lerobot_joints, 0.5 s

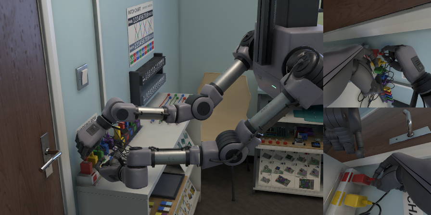R joints 46 -15 54 -7 -54 -50, 748 -125 112, 37 -34 -86, 68 73 0, 0, tips 17 40 124, 21 55 122, 5 34 76, -11 32 67, -26 33 61. L joints 36 -11 54 66 -58 47, 658 -74 127, -4 -98 19, -78 15 61, 13, tips 15 -27 108, 23 -66 109, 5 -43 74, -11 -40 66, -27 -38 60. Torso joints 457. Base. Camera 660 1261 785, -14 -93 -34, -99 16 -3
{"right_j1.pos": 45.5, "right_j2.pos": -14.9, "right_j3.pos": 53.6, "right_j4.pos": -6.6, "right_j5.pos": -53.7, "right_j6.pos": -49.7, "right_grip.pos": 0, "right_thumb_x.pos": 17.3, "right_thumb_y.pos": 39.8, "right_thumb_z.pos": 124.3, "right_index_x.pos": 21.2, "right_index_y.pos": 55.3, "right_index_z.pos": 122.1, "right_middle_x.pos": 5.0, "right_middle_y.pos": 33.9, "right_middle_z.pos": 76.2, "right_ring_x.pos": -10.6, "right_ring_y.pos": 32.3, "right_ring_z.pos": 67.1, "right_little_x.pos": -26.0, "right_little_y.pos": 32.7, "right_little_z.pos": 60.7, "left_j1.pos": 36.3, "left_j2.pos": -11.4, "left_j3.pos": 54.2, "left_j4.pos": 65.7, "left_j5.pos": -57.6, "left_j6.pos": 47.1, "left_grip.pos": 13, "left_thumb_x.pos": 15.0, "left_thumb_y.pos": -27.0, "left_thumb_z.pos": 108.2, "left_index_x.pos": 22.6, "left_index_y.pos": -66.1, "left_index_z.pos": 109.1, "left_middle_x.pos": 5.0, "left_middle_y.pos": -43.3, "left_middle_z.pos": 73.8, "left_ring_x.pos": -11.3, "left_ring_y.pos": -39.8, "left_ring_z.pos": 66.0, "left_little_x.pos": -27.1, "left_little_y.pos": -37.8, "left_little_z.pos": 59.7, "t1.pos": 457.2, "forward.pos": 0.0, "left.pos": 0.0, "turn_left.pos": 0.0}

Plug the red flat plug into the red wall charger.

{"right_j1.pos": 42.8, "right_j2.pos": -14.1, "right_j3.pos": 55.9, "right_j4.pos": -3.1, "right_j5.pos": -51.3, "right_j6.pos": -50.5, "right_grip.pos": 0, "right_thumb_x.pos": 23.6, "right_thumb_y.pos": 75.4, "right_thumb_z.pos": 103.9, "right_index_x.pos": 18.8, "right_index_y.pos": 29.8, "right_index_z.pos": 107.0, "right_middle_x.pos": 5.0, "right_middle_y.pos": 33.7, "right_middle_z.pos": 76.7, "right_ring_x.pos": -10.1, "right_ring_y.pos": 31.7, "right_ring_z.pos": 67.9, "right_little_x.pos": -26.3, "right_little_y.pos": 32.7, "right_little_z.pos": 60.8, "left_j1.pos": 36.0, "left_j2.pos": -11.5, "left_j3.pos": 54.7, "left_j4.pos": 65.5, "left_j5.pos": -57.7, "left_j6.pos": 47.3, "left_grip.pos": 13, "left_thumb_x.pos": 15.0, "left_thumb_y.pos": -27.0, "left_thumb_z.pos": 108.2, "left_index_x.pos": 22.2, "left_index_y.pos": -66.1, "left_index_z.pos": 109.2, "left_middle_x.pos": 5.0, "left_middle_y.pos": -43.3, "left_middle_z.pos": 73.9, "left_ring_x.pos": -11.3, "left_ring_y.pos": -39.8, "left_ring_z.pos": 66.1, "left_little_x.pos": -27.1, "left_little_y.pos": -37.8, "left_little_z.pos": 59.8, "t1.pos": 457.0, "forward.pos": -0.1, "left.pos": 0.2, "turn_left.pos": 0.0}
